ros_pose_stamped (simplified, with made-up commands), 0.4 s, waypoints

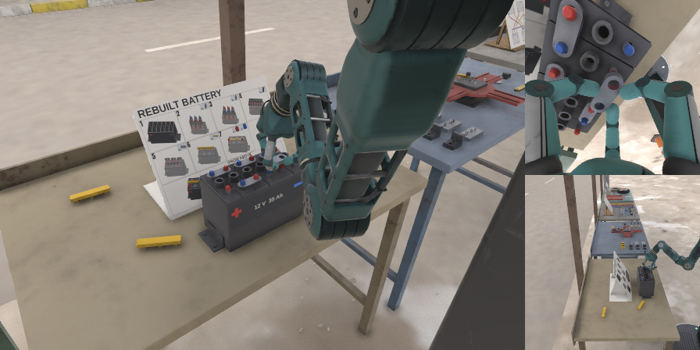R 466 -127 184, 0 0 -100, -100 -9 0, 27, tips 0 -27 137, 17 10 135, -17 10 135. Base. Camera -135 284 664, 70 -43 -57, -52 -85 1
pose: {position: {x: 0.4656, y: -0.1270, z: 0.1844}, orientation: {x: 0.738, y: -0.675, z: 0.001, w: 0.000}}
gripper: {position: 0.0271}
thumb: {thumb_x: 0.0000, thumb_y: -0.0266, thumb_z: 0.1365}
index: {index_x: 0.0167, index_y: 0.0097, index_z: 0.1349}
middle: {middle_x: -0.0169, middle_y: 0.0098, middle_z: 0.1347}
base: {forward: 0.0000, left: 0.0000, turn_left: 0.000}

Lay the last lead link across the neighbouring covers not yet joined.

pose: {position: {x: 0.4656, y: -0.1270, z: 0.1684}, orientation: {x: 0.738, y: -0.675, z: 0.001, w: 0.000}}
gripper: {position: 0.0127}
thumb: {thumb_x: 0.0000, thumb_y: -0.0177, thumb_z: 0.1318}
index: {index_x: 0.0118, index_y: 0.0067, index_z: 0.1311}
middle: {middle_x: -0.0114, middle_y: 0.0072, middle_z: 0.1313}
